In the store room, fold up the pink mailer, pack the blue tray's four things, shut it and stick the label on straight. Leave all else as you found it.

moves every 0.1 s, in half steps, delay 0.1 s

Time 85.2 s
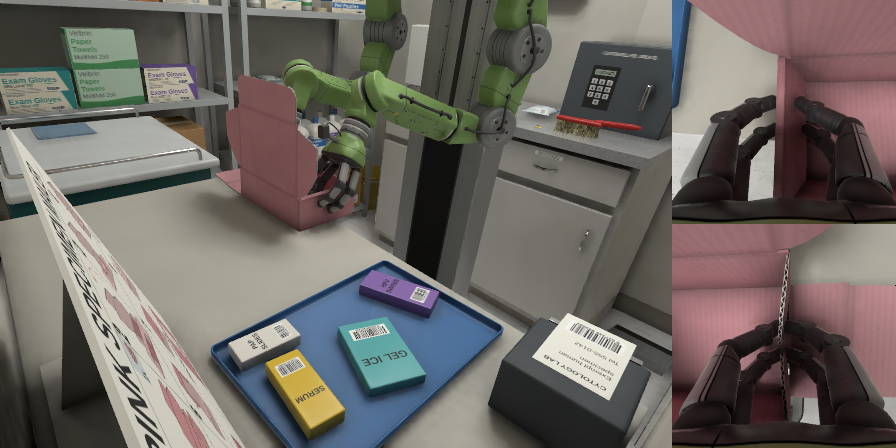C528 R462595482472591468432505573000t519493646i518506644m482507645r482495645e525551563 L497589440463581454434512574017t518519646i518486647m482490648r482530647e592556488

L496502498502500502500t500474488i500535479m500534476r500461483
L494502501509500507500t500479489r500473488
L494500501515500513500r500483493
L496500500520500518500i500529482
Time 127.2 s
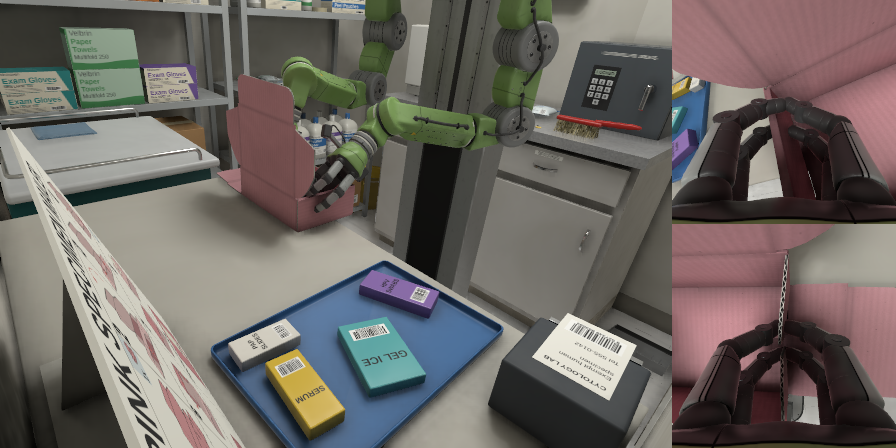C528 R463594483474591469433505574000t519493646i518506645m482507645r482494646e524550562 L491587437438556445461540583000t518505644i518496639m482490646r482512642e604555491

Lt500504501i500490505m500505498r500510503
Lt500504501i500490505m500506498
hold
Lt500496498i500499502m500515494r500496499
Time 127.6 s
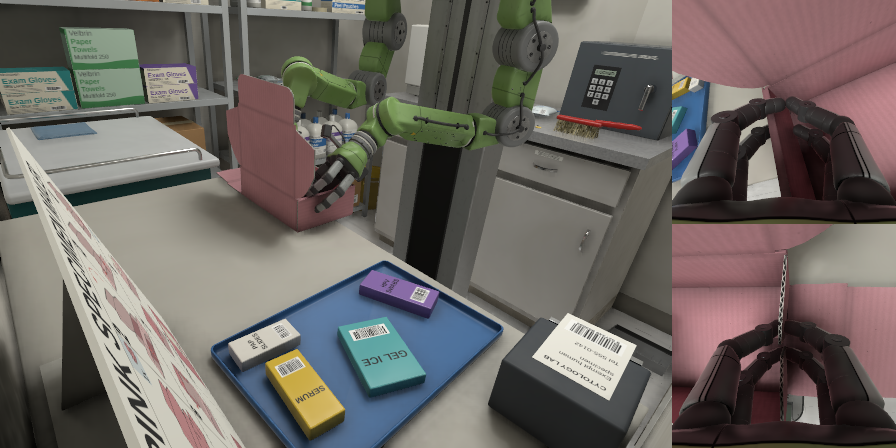C528 R462594483474591469433505574000t519493646i518506645m482507645r482494646e524550562 L491587438438556445462540583000t518509645i518493640m482487647r482520645e604555491

Lt500485492i500513495m500529485r500480492
Lt500478487i500523488m500539476r500469485
Lt500484492i500518492m500533481r500480491
Lt500491496i500508498m500523488r500492497
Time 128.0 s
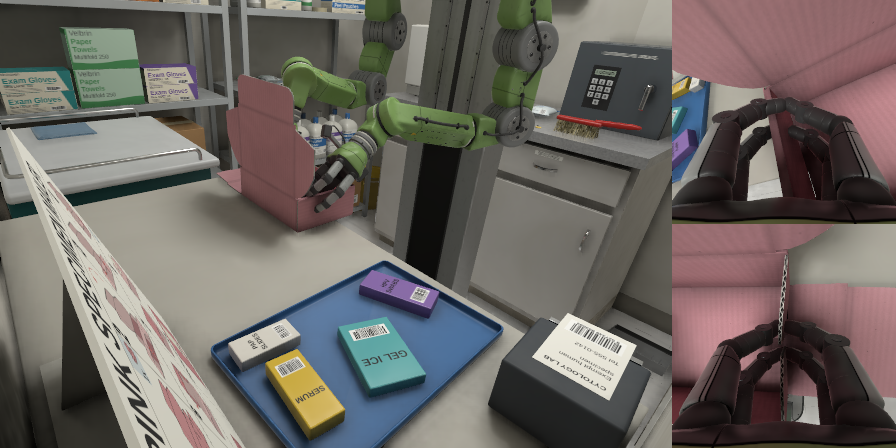C528 R463594483474591469433505574000t519493646i518506645m482507645r482494646e524550562 L491587437438556445461540583000t518505643i518496639m482490646r482512642e604555491

Lt500498499i500498503m500514494r500502501
Lt500504502i500490506m500505499r500510504
Lt500504501m500506498r500510503
Lt500503501
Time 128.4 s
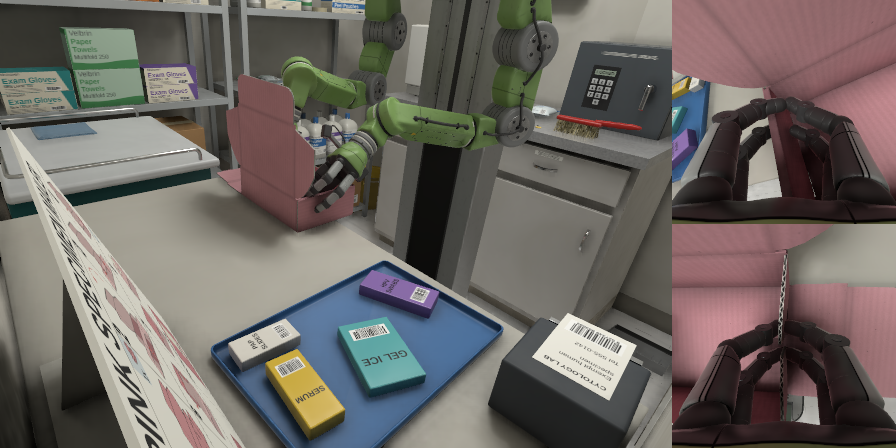C528 R462594483474591469433505574000t519493646i518506645m482507645r482494646e524550562 L491587438438556445462540583000t518508645i518494640m482488647r482517645e604555491

Lt500495498i500499502m500515494r500496498
Lt500485493i500513495m500529485r500480492
Lt500478487i500523487m500539476r500469485
Lt500484491i500518491m500533480r500480491
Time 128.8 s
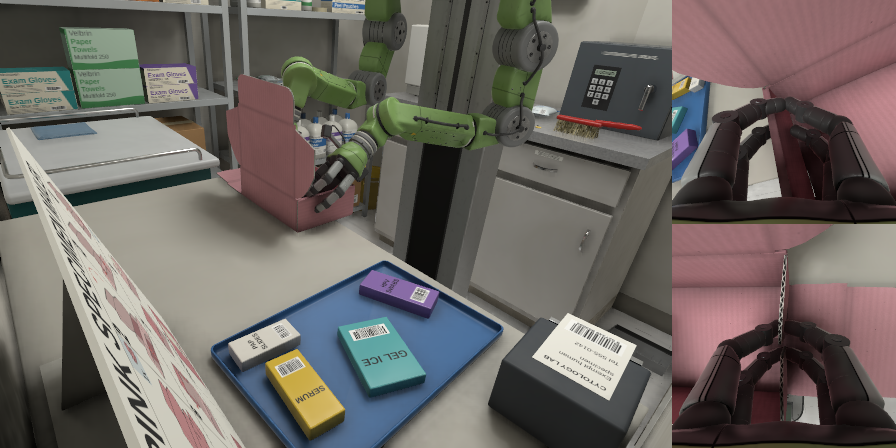C528 R462594483474591469433505574000t519493646i518506645m482507645r482494646e524550562 L491587437438556445462540583000t518505644i518495640m482489647r482512642e604555491

Lt500488493i500513494m500529484r500486494
L506526499t500497497i500504500m500518491r500492498
L506522499t500506503i500487507m500500501r500508504
L506518499t500506503r500508504
Lt500505503m500501500
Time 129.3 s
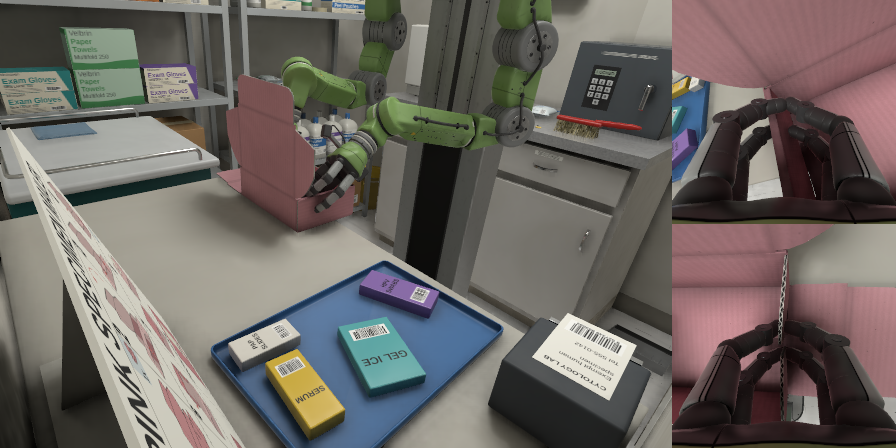C528 R462594483474591469433505574000t519493646i518506645m482507645r482494646e524550562 L491587437439556445462540583000t518507644i518495640m482489647r482513643e604555491

Lt500501501i500490506
L506516495t500498500i500492505
Lt500497500i500488505
L503514494t500497500
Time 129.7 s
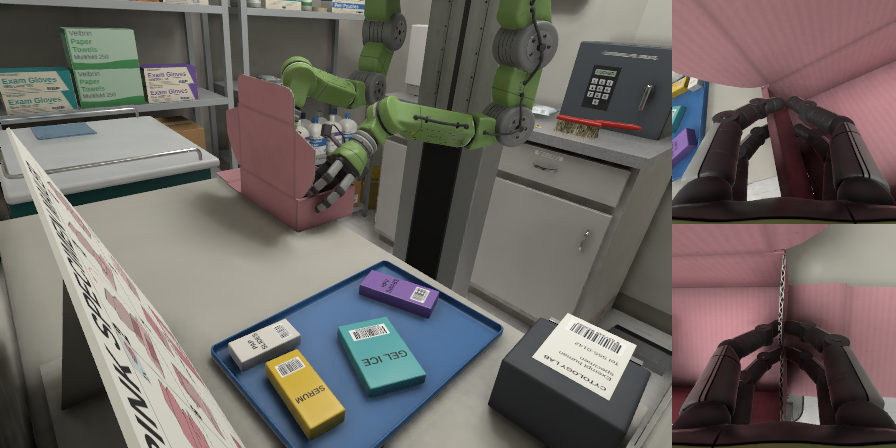C528 R462594483474591469433505574000t519493646i518506645m482507645r482494646e524550562 L491587438439557445462539584001t518510647i518493642m482486648r482520646e604555491

L503512494t500497500i500489504
L504510496t500498500i500491504m500505498
L504508498t500496498i500499502m500513495r500492498
L504506498t500489493i500511496m500525488r500480492
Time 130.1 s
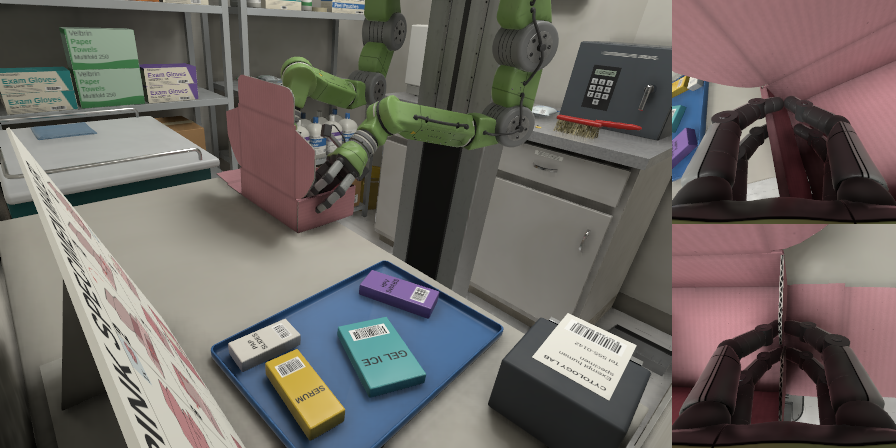C528 R462594482474591469433505574000t519493646i518506645m482507645r482494646e524550562 L491587438439558445462539584000t518507647i518492643m482485648r482520646e604555491

Lt500481488i500522489m500537479r500469485
L504504500t500481488i500522487m500537477r500474486
Lt500488493i500512494m500527485r500484493
L502502502t500495497i500502500m500517492r500493498
Lt500502500i500492503m500507497r500503501
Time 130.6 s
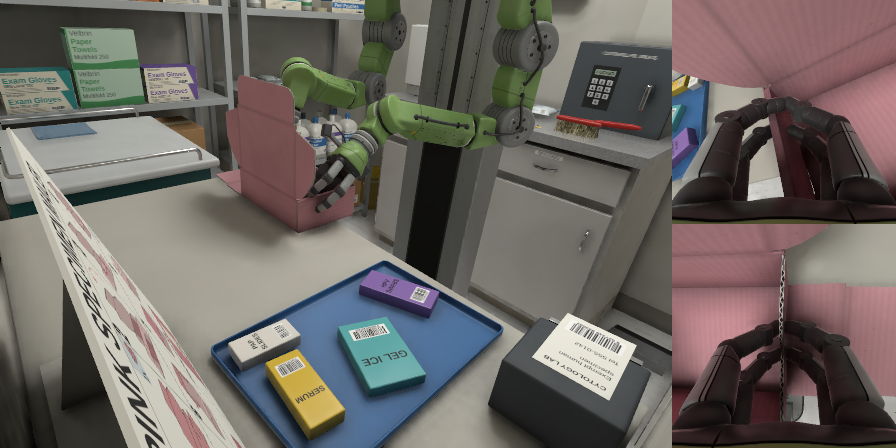C528 R462595482474591469433505574000t519493646i518506645m482507645r482494646e524550562 L492587437439558446462539584000t518505645i518496641m482489647r482511643e604555491

Lt500503500i500491503m500506497r500504501
Li500491503
Lm500507497r500502501
Lt500493497i500501500m500518492r500491497
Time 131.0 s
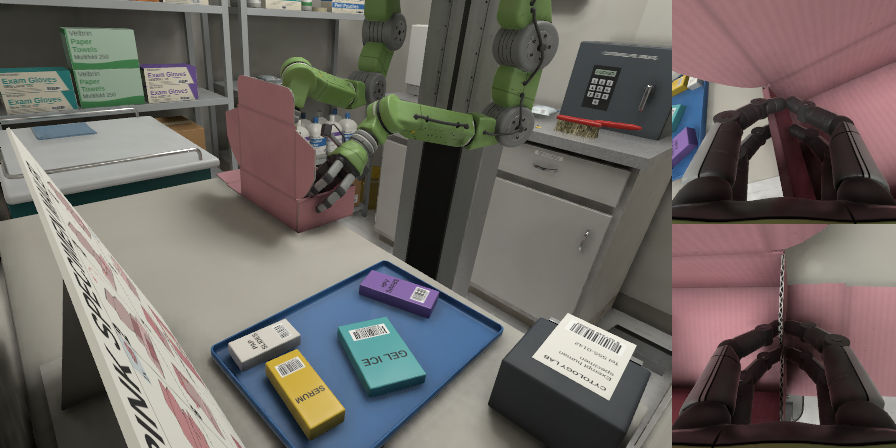C528 R462594482474591469433505574000t519493646i518506645m482507645r482494646e524550562 L492587437439558446462539584000t518509645i518494641m482487647r482515645e604555491

Lt500483492i500514493m500530484r500478490
Lt500478487i500522487m500538476r500471483
Lt500485492i500514493m500530483r500479490
Lt500493496i500504498m500520490r500489495
